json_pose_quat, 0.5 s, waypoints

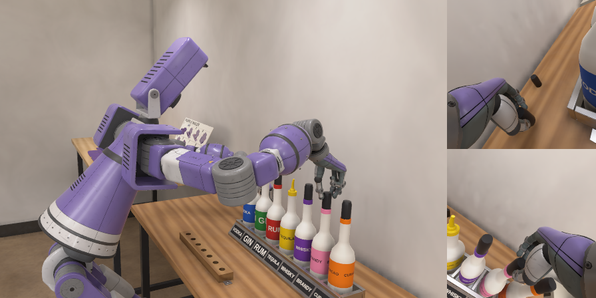R 526 -394 313, 0 0 -100, 100 1 0, 28, tips 15 26 125, 24 69 125, 6 69 126, -10 41 63. L 647 143 78, 0 0 -100, -86 51 0, 18, tips 15 -29 124, 24 -62 125, 6 -62 126, -10 -43 56. Base. Camera -275 -1291 703, 44 87 -22, 89 -45 2
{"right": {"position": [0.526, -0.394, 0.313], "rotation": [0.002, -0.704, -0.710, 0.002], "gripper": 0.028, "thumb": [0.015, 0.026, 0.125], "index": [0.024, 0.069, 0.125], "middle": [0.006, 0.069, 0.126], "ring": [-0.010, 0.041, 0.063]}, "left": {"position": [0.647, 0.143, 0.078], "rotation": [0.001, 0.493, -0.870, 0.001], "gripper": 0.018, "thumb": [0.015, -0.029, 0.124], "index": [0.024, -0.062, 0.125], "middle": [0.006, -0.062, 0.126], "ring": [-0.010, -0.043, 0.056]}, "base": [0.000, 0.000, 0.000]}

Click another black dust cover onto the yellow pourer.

{"right": {"position": [0.522, -0.398, 0.335], "gripper": 0.052, "thumb": [0.015, 0.014, 0.125], "index": [0.024, 0.081, 0.126], "middle": [0.006, 0.081, 0.126], "ring": [-0.010, 0.041, 0.065]}, "left": {"position": [0.633, 0.099, 0.175], "rotation": [0.000, 0.484, -0.875, 0.002], "gripper": 0.003, "thumb": [0.017, -0.049, 0.118], "index": [0.022, -0.052, 0.122], "middle": [0.006, -0.052, 0.122]}}
